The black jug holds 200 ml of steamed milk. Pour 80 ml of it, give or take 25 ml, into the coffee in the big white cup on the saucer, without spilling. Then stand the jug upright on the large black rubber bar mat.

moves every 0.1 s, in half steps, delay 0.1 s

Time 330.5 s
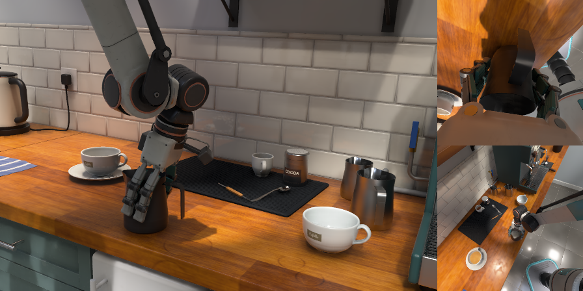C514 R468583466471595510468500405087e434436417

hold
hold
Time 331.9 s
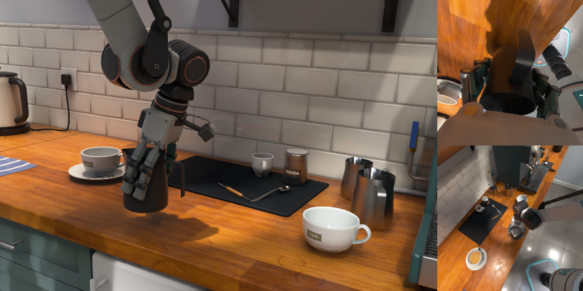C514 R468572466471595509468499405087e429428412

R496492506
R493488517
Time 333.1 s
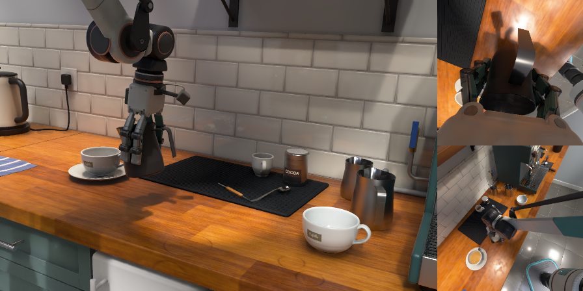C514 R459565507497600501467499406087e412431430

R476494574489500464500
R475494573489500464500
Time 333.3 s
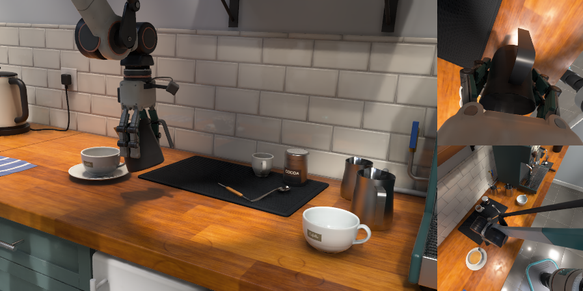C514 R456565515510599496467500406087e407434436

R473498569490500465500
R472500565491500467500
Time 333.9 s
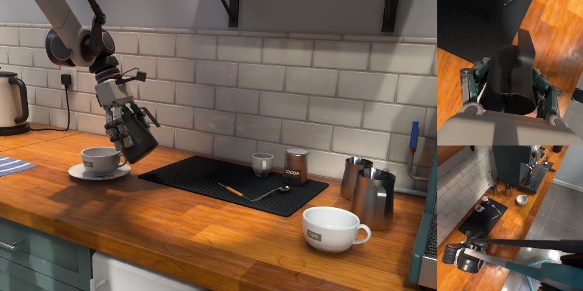C514 R448566536542590486467500405087e396446450

hold
hold
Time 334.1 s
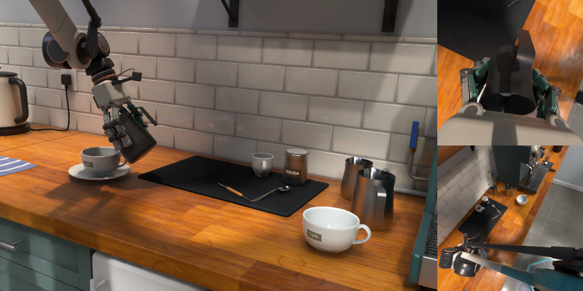C514 R447567538544589485467501406087e395447451

R499494498
hold
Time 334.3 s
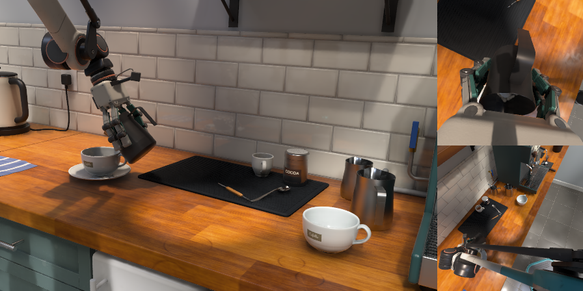C514 R447567538544589486467501406087e396447451

hold
hold
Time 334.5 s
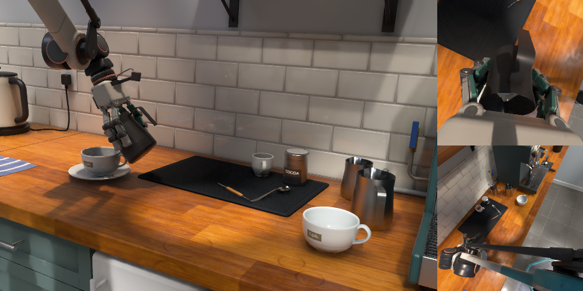C514 R447567538544589486467501406087e396447451

hold
hold
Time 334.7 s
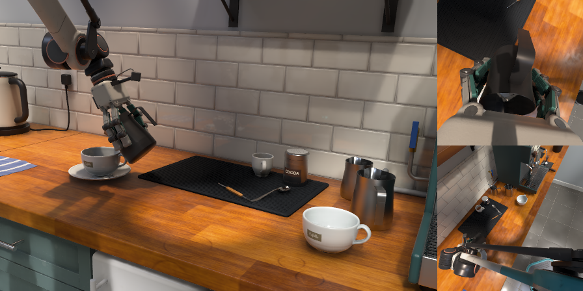C514 R447567538544589486467501406087e396447451

hold
hold
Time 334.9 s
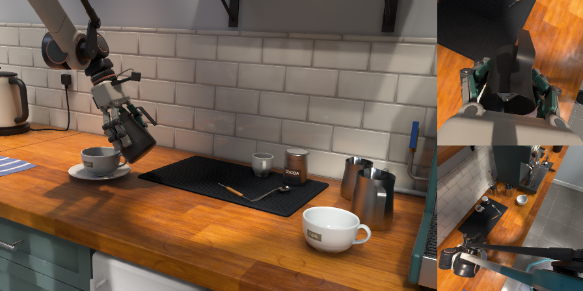C514 R447567538544589486467501406087e396447451

hold
R497494497497500492500
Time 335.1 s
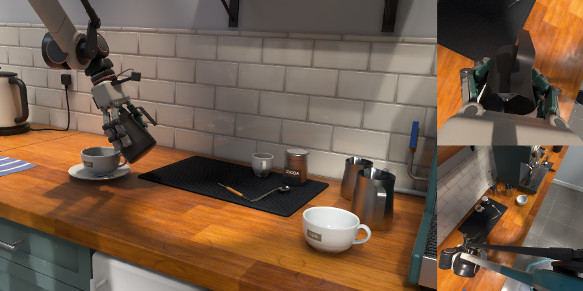C514 R447567538544589486467501406087e396447451

R497494497495500487500
R497494499493500486500
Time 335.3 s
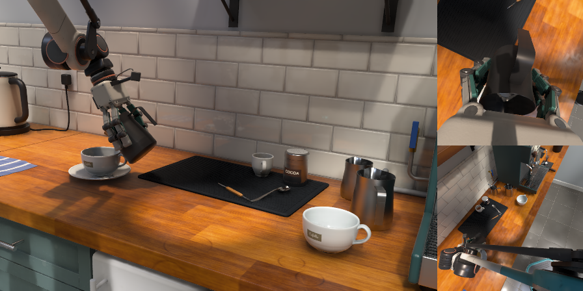C514 R447567538547587484467501406087e394448452

R497494499492500484500
R497494499493500481500
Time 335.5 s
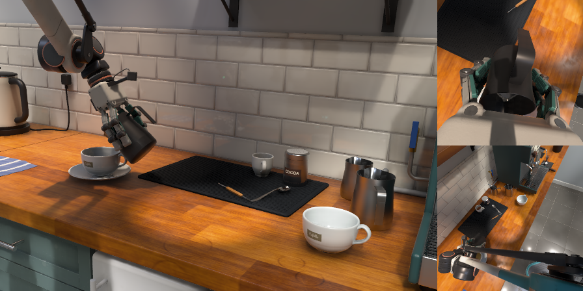C514 R447567538552584482467500406087e393450453

R495492498493500481500
R493492498493500481500
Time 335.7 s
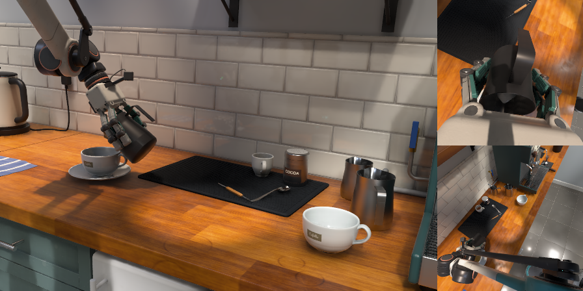C514 R447567538558579480467500406087e391452455

R495492498495500480500
R496492499496500482500
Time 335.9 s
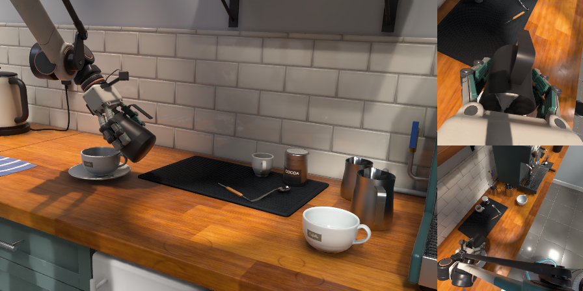C514 R447566538563574478467500406087e390454456

R496492499495500485500
R495492498495500487500
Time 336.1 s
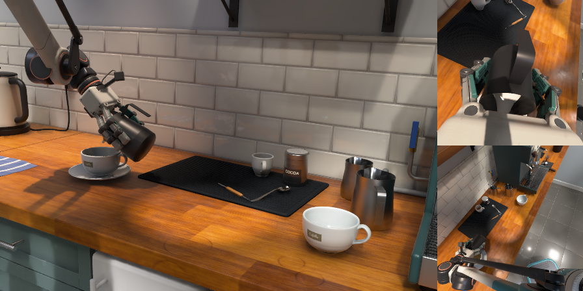C514 R446566538568570477467500406087e388456458

R495492498496500489500
R497492499497500491500
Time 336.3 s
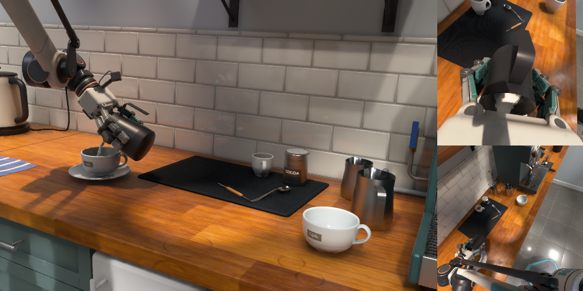C514 R446566538571566475467500406087e387457459

R497492499498500494500
hold
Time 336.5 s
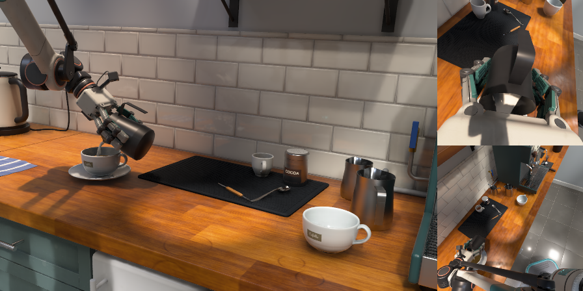C514 R446565538573564475467500406087e387458459

hold
hold
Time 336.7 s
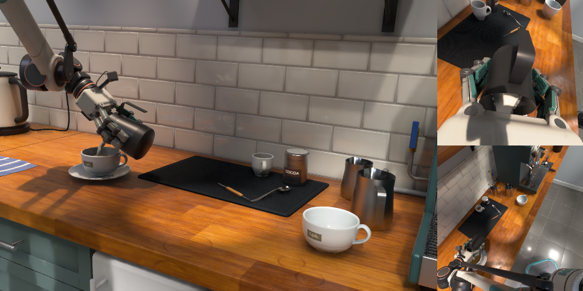C514 R446565538573563475467500406087e387458459

hold
hold
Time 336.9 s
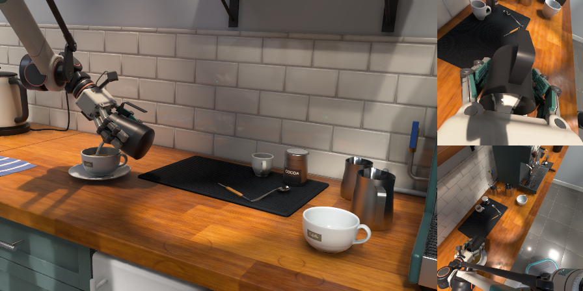C514 R446565538573563475467500406087e387458459

hold
hold
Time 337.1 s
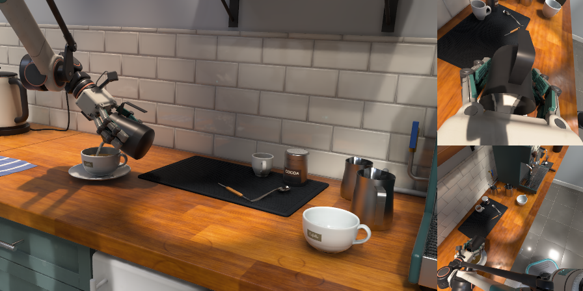C514 R446565538573563475467500406087e387458459

hold
hold
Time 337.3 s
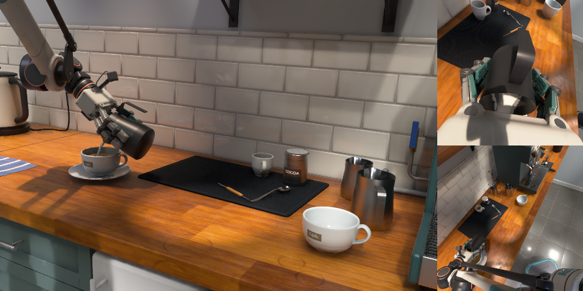C514 R446565538573563475467500406087e387458459

hold
hold
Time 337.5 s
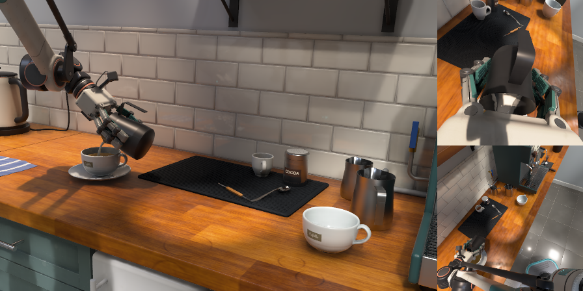C514 R446565538573563475467500406087e387458459

hold
hold
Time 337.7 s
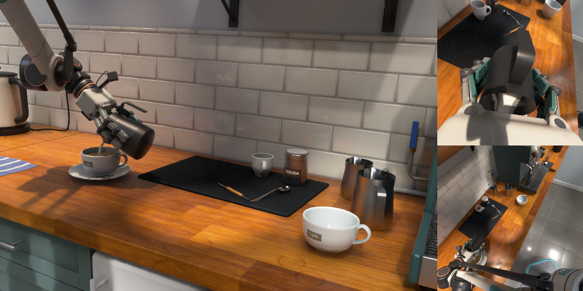C514 R446565538573563475467500406087e387458459

hold
hold
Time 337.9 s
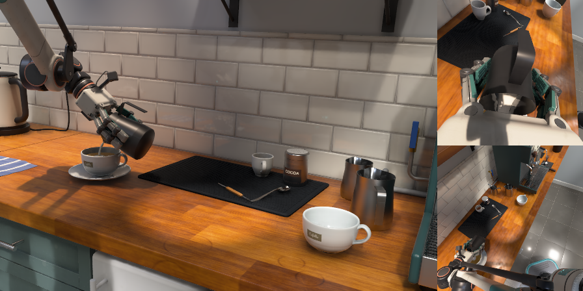C514 R446565538573563475467500406087e387458459

hold
R499496496501500502500
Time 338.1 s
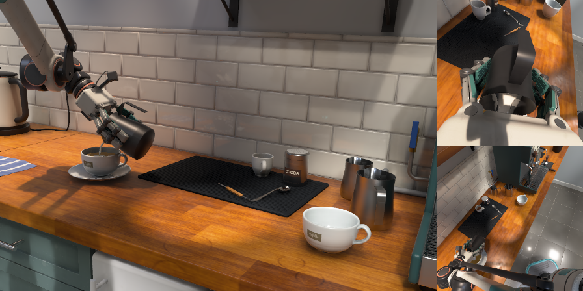C514 R446565538573563475467500406087e387458459

R499498496503500508500
R501498497505500515500
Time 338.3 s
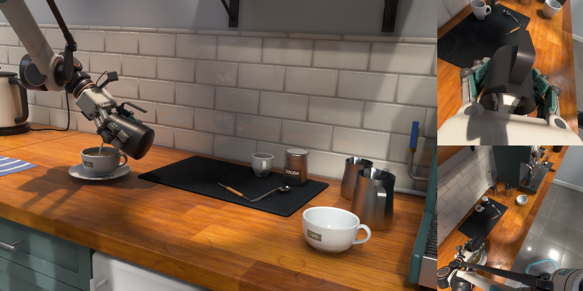C514 R446566538572565475467500406087e388457459

R503500497508500523500
R504500494510500528500
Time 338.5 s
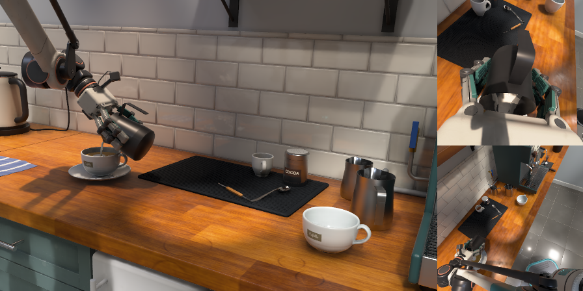C514 R446566538567570476467500406087e389455457

R504498494511500532500
R505496496513500536500
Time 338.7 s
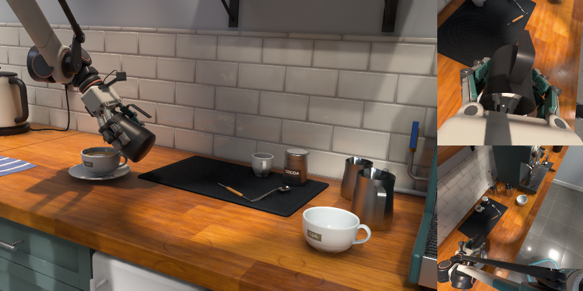C514 R447567538559578479467499406087e392451454

R509496497513500536500
R525494500513500536500
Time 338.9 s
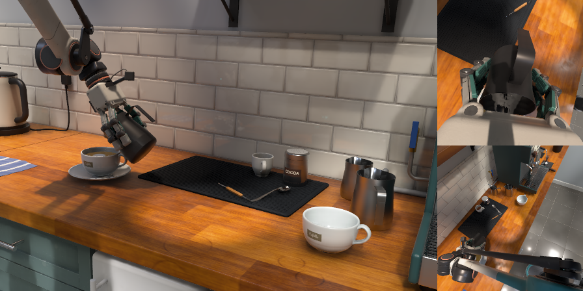C514 R448567538547587483467499406087e396448451

R537490502513500536500
R544492504513500536500
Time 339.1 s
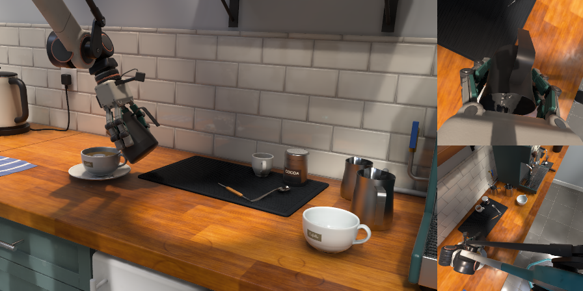C514 R451567538535593487467499406087e401446449

R543494506514500533500
R541496507514500533500
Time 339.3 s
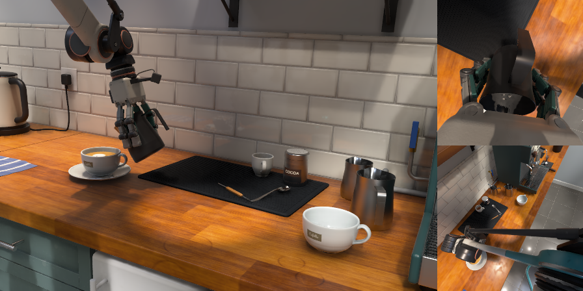C514 R456567539521597492467499405087e407447447

R541500507513500536500
R541502509513500536500
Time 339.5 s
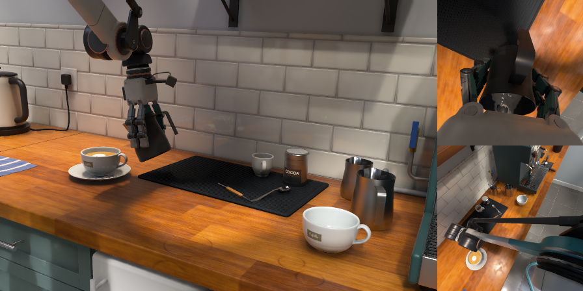C514 R460567540508600497468500405087e413449446

R544506510513500536500
R546510511513500536500
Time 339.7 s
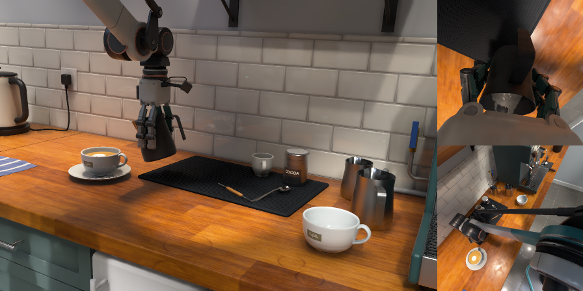C514 R465568541494600501468499405087e419454446

R551514512512500534500
R554522515509500525500
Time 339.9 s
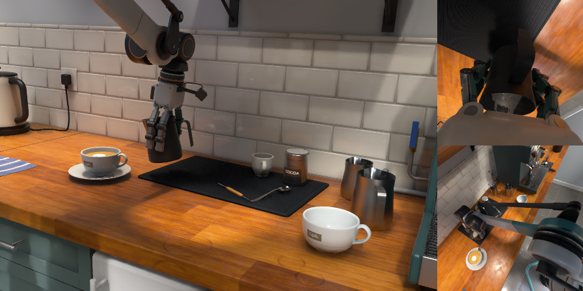C514 R470570543481598506468499405087e426461446

R555532517505502515500
R540534511
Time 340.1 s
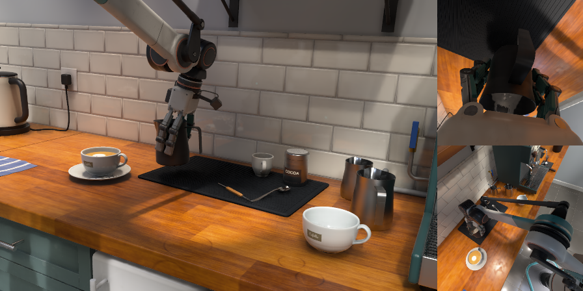C514 R477573545472596508468499405087e431471447

R523530505503500501500
R508524499
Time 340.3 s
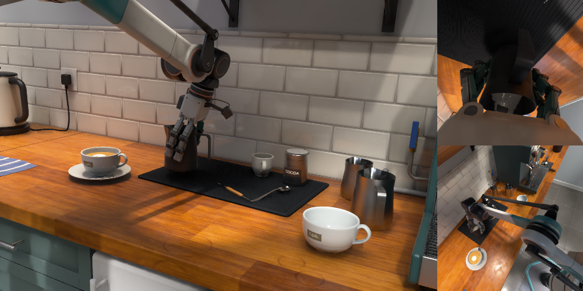C514 R481577546471595509467499406087e433477448

R501516497
R499506496
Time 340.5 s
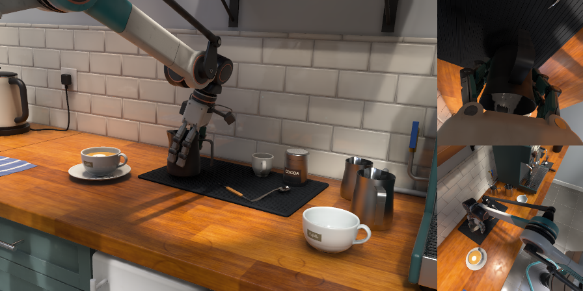C514 R481580546471595510467500405087e434478448

R499498496
hold
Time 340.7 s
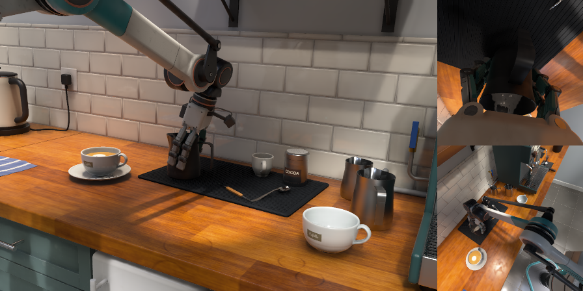C514 R481581546471595510468500405087e434478448

hold
R499498498500500500527
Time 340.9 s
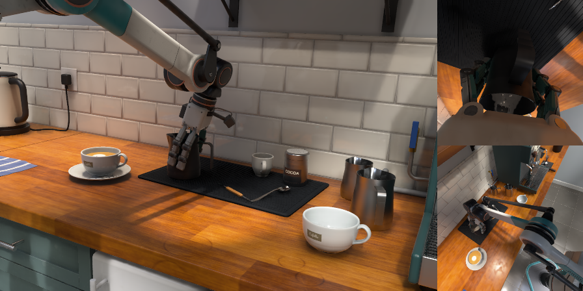C514 R481581546471595510468500405087e434479448

hold
hold
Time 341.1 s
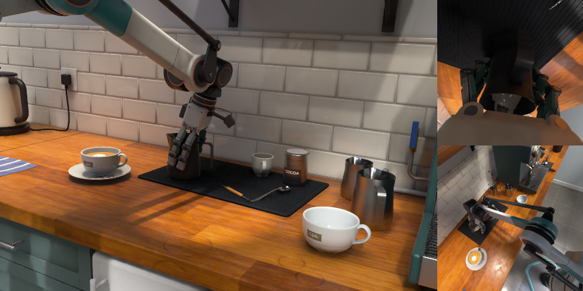C514 R481581546471595510468500405087e434479448

hold
hold
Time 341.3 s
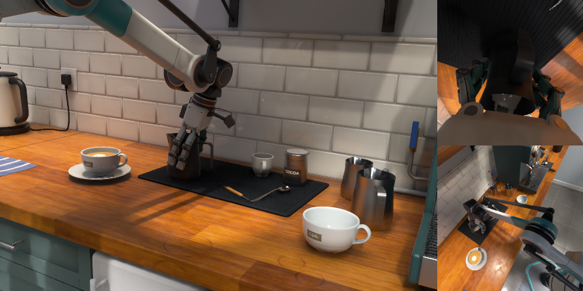C514 R482581546471595510468500405111e434479449

hold
R499490496500500500506
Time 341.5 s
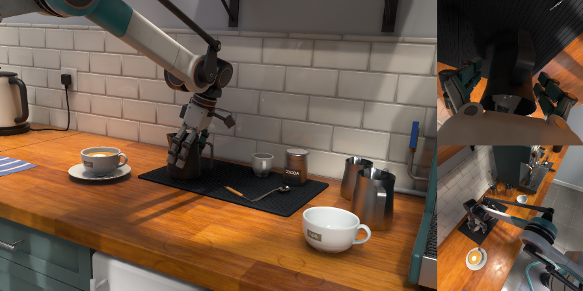C514 R482581546471595510468499405114e434479449

R502482495
R510466492
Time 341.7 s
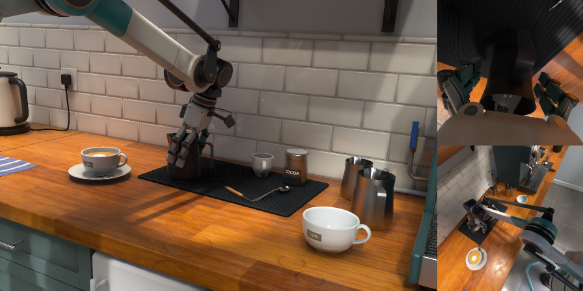C514 R482580546471595509468499405120e434478448

R516446490
R516428486
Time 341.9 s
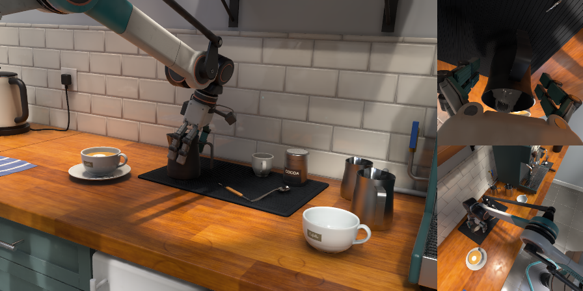C514 R483576546471595509468499405120e434476447

R512418481
R499416468
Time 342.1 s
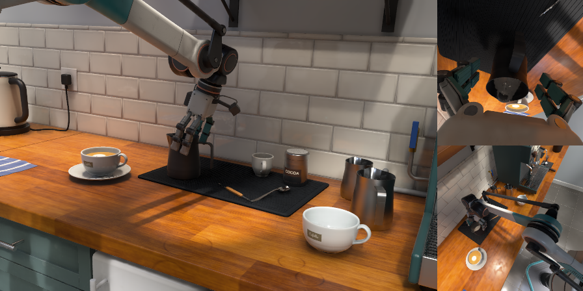C514 R485568544471595509468499405120e434470445

R486422454
R475438443
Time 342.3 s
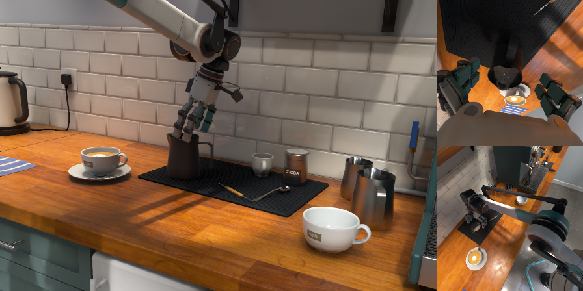C514 R485559540471595509467499405120e432460441

R470458440
R473474452
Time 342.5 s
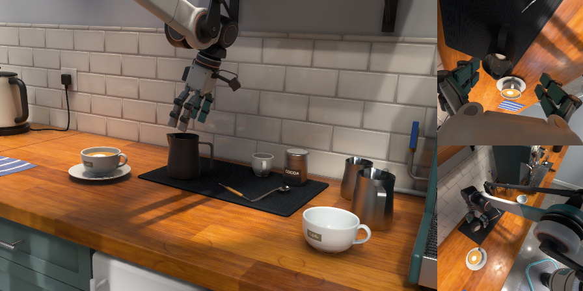C514 R482554534471595510467500405120e429451437

R480484469
R490490482
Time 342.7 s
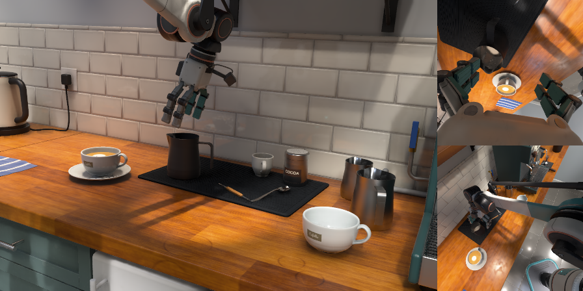C514 R479551529471595510467500405120e428447435

hold
R498496494
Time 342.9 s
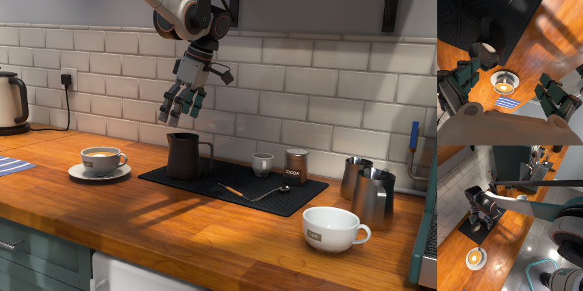C514 R478551528471595510467500405120e428446434

hold
hold
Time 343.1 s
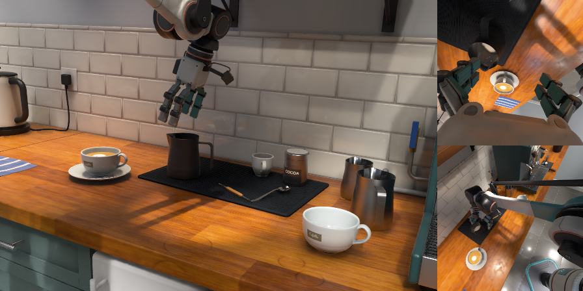C514 R478551528471595509467499405120e428446434

hold
hold
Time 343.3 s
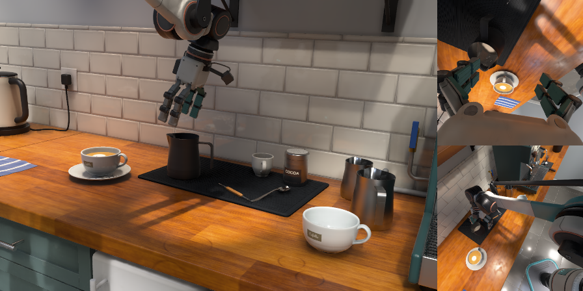C514 R478551528471595509467499405120e428446434

hold
hold
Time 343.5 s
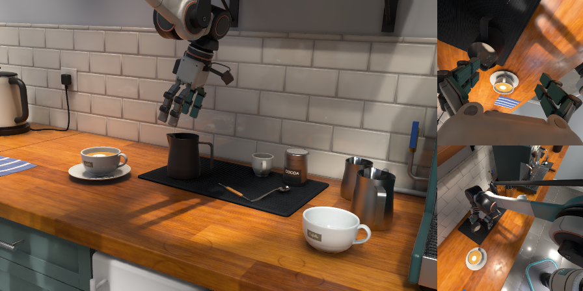C514 R478551528471595509468499405120e428446434

hold
hold
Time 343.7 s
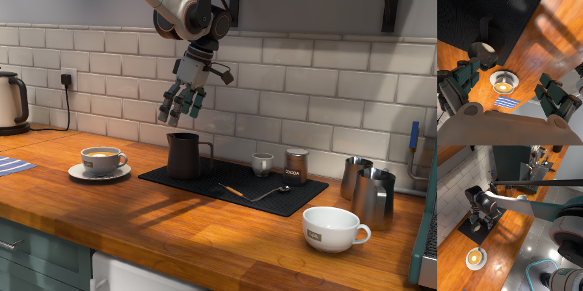C514 R478551528471595509468499405120e428446434

hold
hold
